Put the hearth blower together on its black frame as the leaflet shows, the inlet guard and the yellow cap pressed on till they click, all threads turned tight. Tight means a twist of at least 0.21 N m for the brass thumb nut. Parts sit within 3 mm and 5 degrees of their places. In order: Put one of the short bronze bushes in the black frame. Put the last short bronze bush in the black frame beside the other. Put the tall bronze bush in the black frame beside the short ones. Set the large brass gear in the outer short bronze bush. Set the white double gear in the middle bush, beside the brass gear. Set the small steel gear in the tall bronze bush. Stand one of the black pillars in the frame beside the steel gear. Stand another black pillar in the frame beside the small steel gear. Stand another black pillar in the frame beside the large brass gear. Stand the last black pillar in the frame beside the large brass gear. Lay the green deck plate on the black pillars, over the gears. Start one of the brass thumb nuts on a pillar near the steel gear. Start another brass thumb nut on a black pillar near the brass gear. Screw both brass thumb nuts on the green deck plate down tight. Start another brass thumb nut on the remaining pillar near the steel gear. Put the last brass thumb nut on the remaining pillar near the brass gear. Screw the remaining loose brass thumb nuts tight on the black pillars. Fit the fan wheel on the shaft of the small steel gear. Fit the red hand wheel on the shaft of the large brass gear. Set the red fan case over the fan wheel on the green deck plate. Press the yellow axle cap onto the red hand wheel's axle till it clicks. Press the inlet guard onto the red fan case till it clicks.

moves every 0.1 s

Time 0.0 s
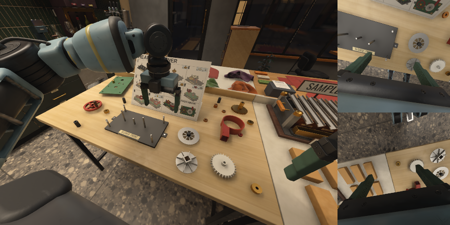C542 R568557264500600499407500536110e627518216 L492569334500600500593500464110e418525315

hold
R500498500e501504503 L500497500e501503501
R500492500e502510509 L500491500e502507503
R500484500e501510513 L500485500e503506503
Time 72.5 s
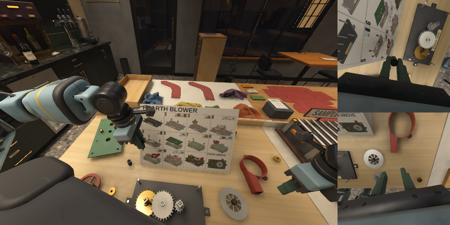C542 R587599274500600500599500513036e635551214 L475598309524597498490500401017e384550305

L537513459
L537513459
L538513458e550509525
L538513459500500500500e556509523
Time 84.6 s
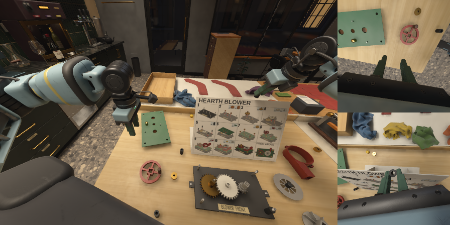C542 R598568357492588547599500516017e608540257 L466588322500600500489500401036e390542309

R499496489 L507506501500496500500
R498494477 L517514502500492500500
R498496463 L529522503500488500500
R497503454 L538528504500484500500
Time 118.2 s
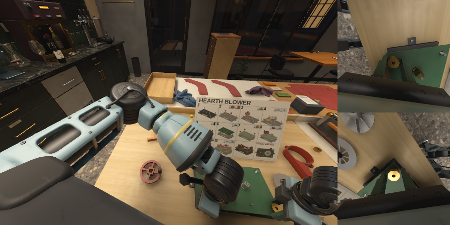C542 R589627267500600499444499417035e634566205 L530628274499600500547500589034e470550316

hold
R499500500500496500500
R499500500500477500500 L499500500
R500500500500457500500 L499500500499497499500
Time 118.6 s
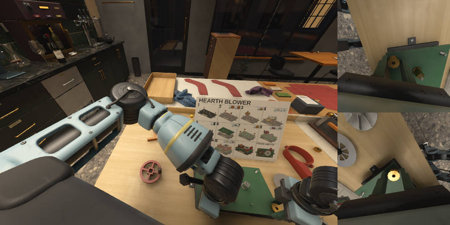C542 R589628267500600499456499410034e634566205 L530628274499600500547500588034e470550316

R500500500500447500500 L499500501500478498500
R500500500500444500500e501494501 L499500500500456499500
R500500500500444500500 L500501500500446500500
R501500500500445500500 L500501501500445500500
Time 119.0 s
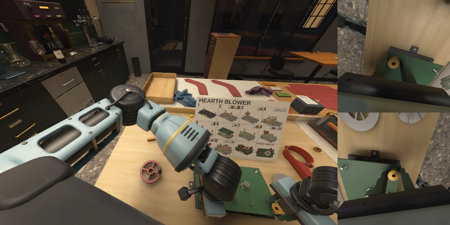C542 R589628268500600500534500406034e635564206 L529628274500600500496500600034e469553317

R500500500499445500500 L500500500500445499500
R500500500500445500500 L500500500500445499500e498506500
R500500500500444500500 L500500500500444500500
R500500500500444500500e501494502 L500500500500444500500
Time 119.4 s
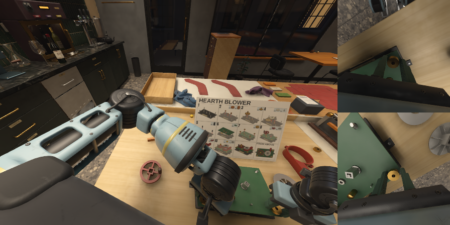C542 R590628268500600499592500461034e635563206 L529628274501600500424501565034e468556317

R500500500500444500500 L500500500500444500500
R500500500500445500500 L500500500500445500500
R500500499499445500500 L500500500500445500500
R500500500499445500500 L500500500500445500500e498508499
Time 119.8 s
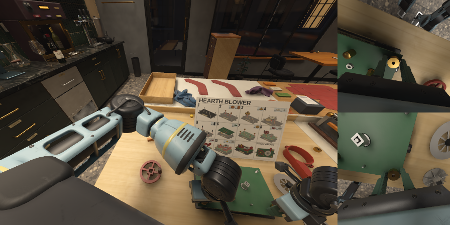C542 R589627267500600499591500541034e635561206 L530628274500600500401500489034e466560317

R500500500500444500500 L499501500500444500500
R500500500500445500500 L500500500500445499500
R500500500500445500500e501495501 L500500500500444500500
R500500500500444500500 L500500500500444500500
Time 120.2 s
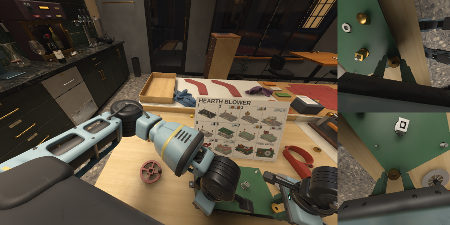C542 R589628267500600500533500595034e635560207 L529628274500600500441500419034e465565316

R500500500499444500500 L500501500500445500500e498510498
R500500500499444500500 L500500500500445500500
R500500500499444500500 L500500500500444500500
R500500500500445500500 L499501500500444500500
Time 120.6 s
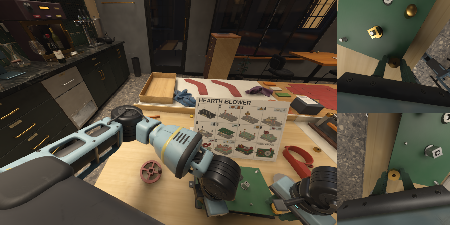C542 R589628267500600499452501588034e635559207 L529628274500600500519500402034e464570315

R500500500500445500500e501494501 L500500500500444499500
R500500500499445500500 L500500500500445500500e498512497
R500500500499444500500 L500500500500445500500
R500500500500445500500 L500500500500445500500
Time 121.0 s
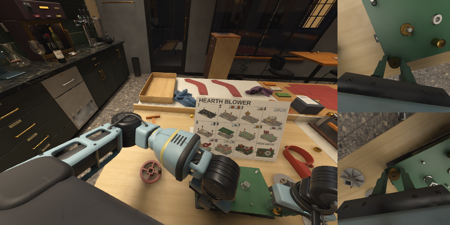C542 R589627267500600499403501525034e636557208 L529628274500600500585499447034e463576313

R500500500500445500500 L500500500500445500500
R500500500499448500500 L500500500500444500500e498515494
R500500500499467500500 L500501500500445500500
R500500500500488500500 L500501500501448500500
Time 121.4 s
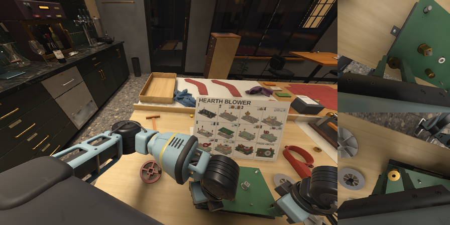C542 R589627267500600499409500458034e636557208 L529628274500600499597500526034e462583311

L500500500501467500500
hold
L500500500500498500500
R500500500500500500483 L500500500500500500483
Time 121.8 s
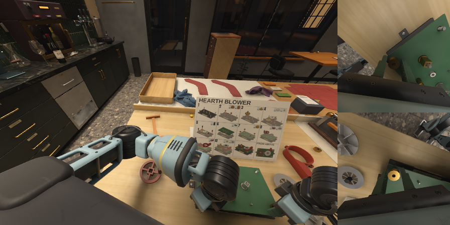C542 R589627267500600499410500456034e636557208 L529628274500600500585500553034e462586309

L500500500
hold
L499500499
R500500500500504500500 L499500499500504500500
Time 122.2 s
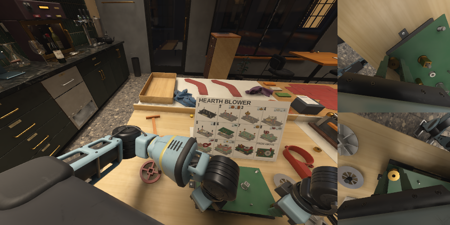C542 R589627267500600499410500456028e636557208 L530628274501600500585499553027e462586309

R500500500500523500500 L499500499500523500500e500490505
R500500500500543500500 L499500499500544500500
R500500500500553500500e500501500 L499500499500554500500
R500500500501555500500 L499500499500556501500
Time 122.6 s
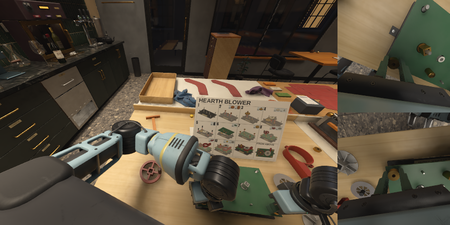C542 R589627267500600499400500508027e635557208 L530628274501600500600499504027e462581311

R500500500501556500500 L498500499500556501500
R501500500500556500500 L498500499500557501500e502482507
R501500500500555500500 L497500499500557501500
R501500500501555500500e500500498 L497500499500557501500
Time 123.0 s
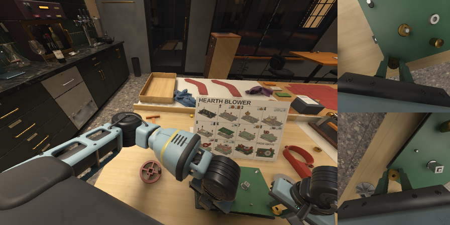C542 R589627267500600499430501571027e635559207 L530628274501600500578499437027e463574314

R501500500501556499500 L497499499500557501500
R501500500500556499500 L496499500500556501500
R501500500500556500500 L496499500501556501500e503484504
R501500500501556499500 L496499500501557501500e503483504
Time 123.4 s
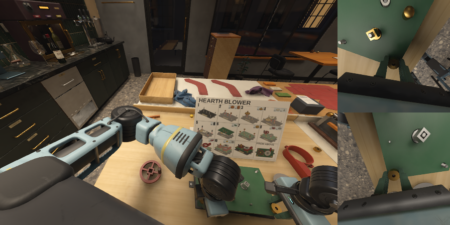C542 R589627267499600499515501599027e635560207 L530628274502600499496499400027e464569315

R501500500500556499500 L496499501501557502500e503484503
R501500500500556499500 L496499501501556502500e503485502
R501500499501556499500 L497499502501556501500e502486502
R501500499500555499500 L497499502501556501500
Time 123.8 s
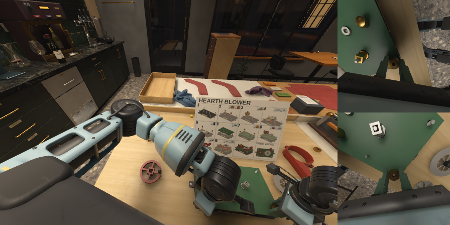C542 R589628268500600499583501556027e635561207 L530628273501600499424500435027e466563316

R501500499500555499500 L497499503502557501500
R500500499500556499500e500501500 L498499503502556501500
R500499499500556499500 L498499503501556500500
R500499499500555499500 L499499503501556500500e502486501
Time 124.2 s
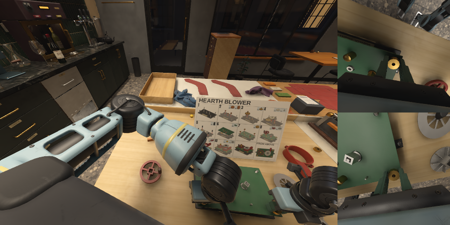C542 R589628268500600499597500477027e635562206 L529628273501600499401501512027e467559317

R500499499500555499500 L499499503501556500500
R500499499500555500500 L500499503501555500500
R500499499500555500500 L500499503501556500500
R500499499500555499500e500501501 L500499503501556500500e503488500
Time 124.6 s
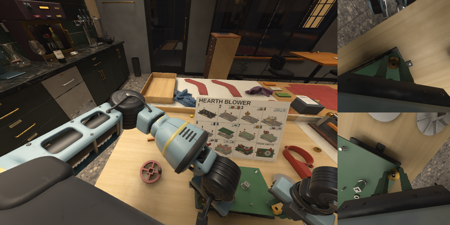C542 R589628268500600500558500419027e635564206 L529629273500600499433501574027e468556317

R500499500500556500500 L501499502501557500500
R500499500500556500500 L501499502501556500500
R500499500500555500500 L501499501501556499500
R500499500500552500500 L501499501501553499500e503490499
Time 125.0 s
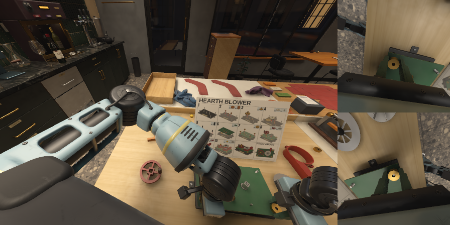C542 R589628267500600499470499405027e634566205 L529628274500600499519501598027e469552317

R500499500500533500500 L501498500501533500500
L501498500501512500500
hold
hold
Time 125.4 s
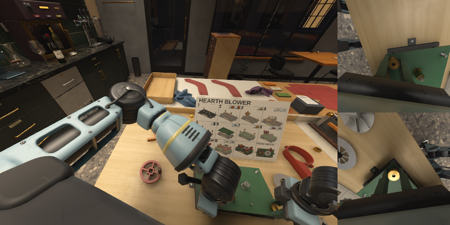C542 R589628267500600499444499417027e634566205 L529629274500600500547500588027e469550316

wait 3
R500498500
hold
hold
R500498500500500500510 L501498500500499499510
R500498500500500500507 L501498500500499499507
hold
hold
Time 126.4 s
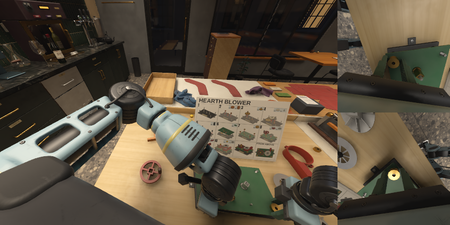C542 R589627268500600499444499417034e634566205 L529628274501600500547500588034e469550317

R500501500500488500500 L500501500500488500500
R500500500500466500500e501495501 L500501500500466500500
R500500500500450500500 L500500500500450500500
R500500500500445500500 L500500500500445500500
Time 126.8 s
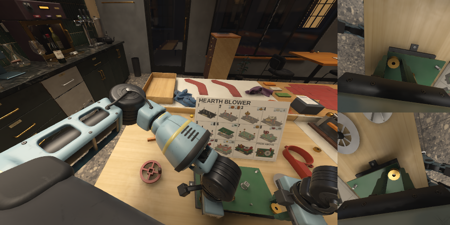C542 R589627268500600499484499401034e634565206 L529628274501600500506500600034e469552317

R500501499500445500500 L500500500500445500500
R500500499500445500500e501495501 L500500500500445500500e498506501
R500500500500445500500 L500500500500445500500
R500499501500444500500 L499500500500444500500
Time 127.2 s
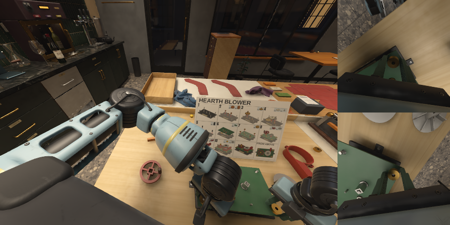C542 R589627267500600499561500421034e635563206 L529628274500600500431500572034e468555317

R500500500500444500500 L499500500500444500500
R500500500500445500500e500495502 L500500500500445499500
R500500500500445500500 L500500500500445500500
R500499500500445500500 L500500500500445500500e499507499
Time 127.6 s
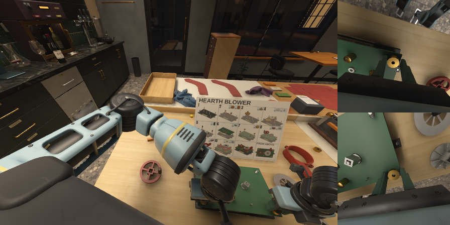C542 R589627268500600500600500491034e635562206 L529628274501600499400500499034e466560317

R500500499499444500500 L500500500500444500500
R500500500500444500500 L500500500500444500500
R500500501500445500500 L500500500500445500500
R500500500500445500500e500496502 L500500500500445500500
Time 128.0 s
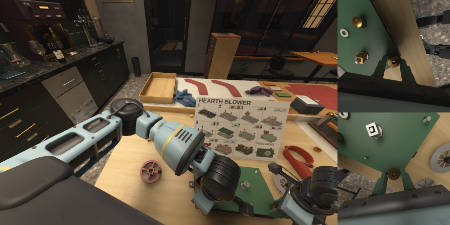C542 R589627267500600499575500567034e635561206 L529628274500600500433500426034e465564316

R500500500500444500500 L500500500500444500500
R500500500500445500500 L500500500500445500500e498510498
R500500500499445500500 L500500500500445500500
R500500500499444500500 L500500500500445500500
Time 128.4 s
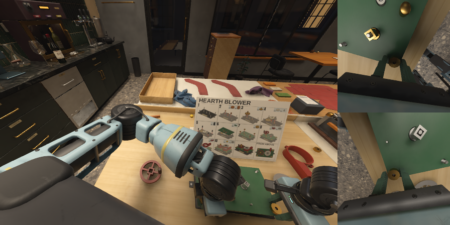C542 R589627268500600499502501600034e635560207 L529628274501600500509499400034e464569315

R500500500500445500500e501495501 L499501500500445500500
R500500500500445500500 L500500500500444500500
R500499500500445500500 L500500500500444500500e498512496
R500500500500444500500 L500500500501445500500
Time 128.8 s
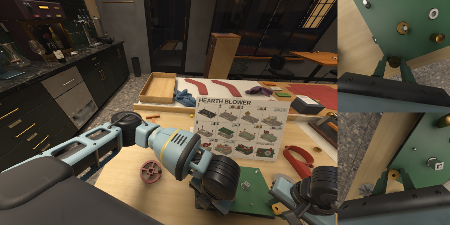C542 R589627267500600499428501569034e635558207 L529628274500600499579499439034e463575314

R501500500500444500500 L500501500501445500500
R500501500499444500500 L500501500500444500500
R500500500499445500500e500495503 L500500500500444499500e498515494
R500500500500445500500 L500500500500445500500
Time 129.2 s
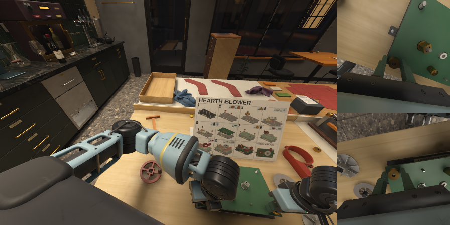C542 R589628267500600499400500495034e635557208 L529628274500600500599500517034e462582311

R500499500500457500500 L500500500500457500500
R500500500500478500500 L500500500500479500500
hold
R500500500
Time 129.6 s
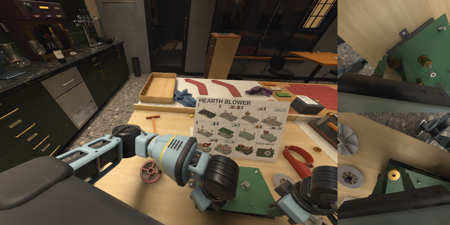C542 R589627268500600499410500456034e636556208 L529628274500600500585500553034e462585309

R500500500500501500483 L500500500500500500483
hold
hold
L499500499
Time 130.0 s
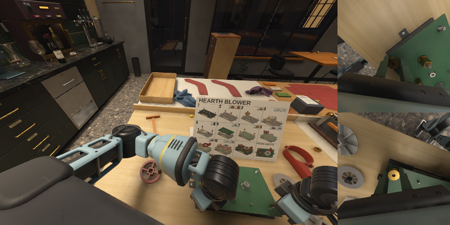C542 R589627267500600499410500456028e636556208 L530628274500600500585500553027e462585309

R500500500500512500500 L499500499500513500500
R500500500500534500500 L499500499500534500500
R500500500500550500500 L499500499500550500500e502482508
R500500500500555500500 L499500499500556500500
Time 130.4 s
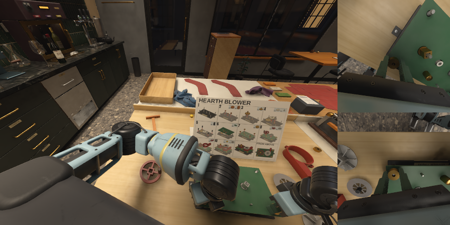C542 R589627267500600499400500498027e635557208 L530628274501600500599499514027e462582311

R500500500500556500500e500501500 L499500499500557500500
R500500500500555500500 L498500499500556500500
R500500500500555499500 L498500499500556501500
R501500500500556499500 L497500499500557501500e502482506
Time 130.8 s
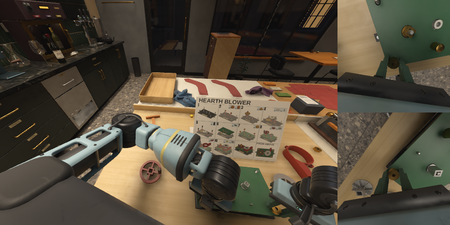C542 R589627267500600499430501571027e635558208 L530628274501600500578499437027e463575314

R501500500501556500500 L497500499500557501500
R501500500501556499500e500500499 L497499499501557501500
R501499500500556499500 L497499500501557501500
R501499500500555499500 L496499500501556501500
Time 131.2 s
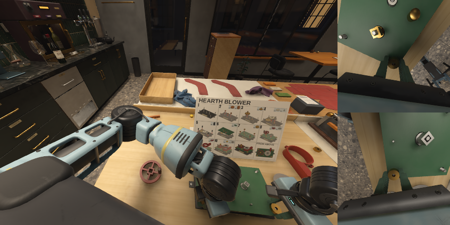C542 R589628267500600499505501600027e635559207 L530628274502600499506499400027e464569315

R501499500500555499500 L496499501501556501500
R501499500500556499500 L496499501501557502500e503484503
R501499500500556499500 L497499502501556502500e504483503
R501499500500555499500e501499499 L497499502501556501500
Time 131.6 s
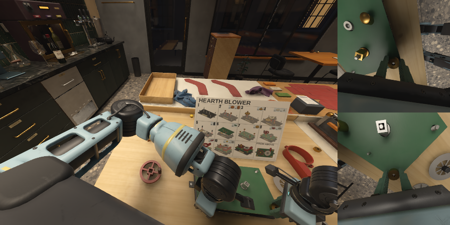C542 R589627268500600499577501564027e635561207 L530628273501600499431500428027e466563316

R501499500500555499500 L497499502502556501500
R500499500500556499500 L497499503502556501500
R500499500500556499500 L498499503501556501500
R500499500500556499500 L498499503501556501500e502487501
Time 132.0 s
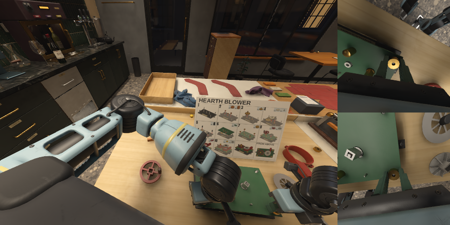C542 R589627268499600499599500487027e635562206 L529628273501600499400501501027e467560317

R500499500500555499500 L499499503501556500500
R500499500500555499500 L499499503501556500500
R500499500500556499500e500501500 L500499503501557500500e503488500
R500499500500555499500 L500499503501556500500
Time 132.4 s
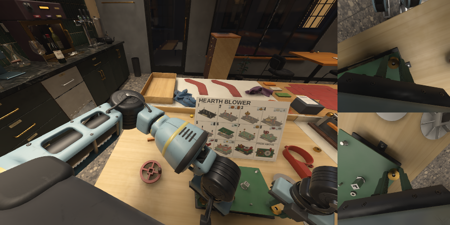C542 R589628268500600499566500425027e635564206 L529629274500600499425501567027e468555317

R500499500500555499500 L501499502501556500500
R500499500500555500500 L501499502501556500500
R500499500500555500500e500501500 L501499502501556500500e503489500
R500499500500555500500 L501499501501556500500
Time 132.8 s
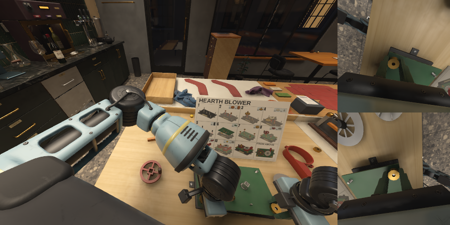C542 R589628267500600499480499402027e634565206 L529629274500600499508501600027e469552317

R500499500500544500500 L501499501501544499500
R500499500500522500500 L501498500501522499500
hold
hold
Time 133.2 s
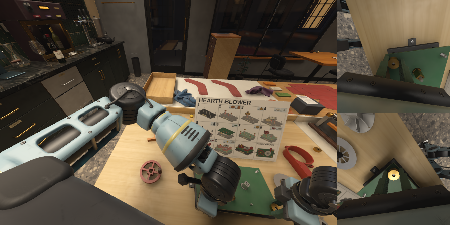C542 R589628267500600499444499417027e634566205 L529628274500600500546500589027e469550317

R500499500500500500510 L501498500500501500510
R500499500500500500507 L501498500500501500507
hold
hold
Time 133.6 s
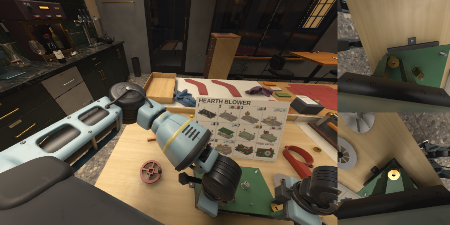C542 R589627268500600499444499417034e634566206 L529628274500600499547500588034e469550317

R500500500500496500500 L500501500500496500500
R500500500500477500500 L500501500500477500500
R500500500500457500500 L500500500500456500500e498503501
R500500500500447500500 L500500500501446499500
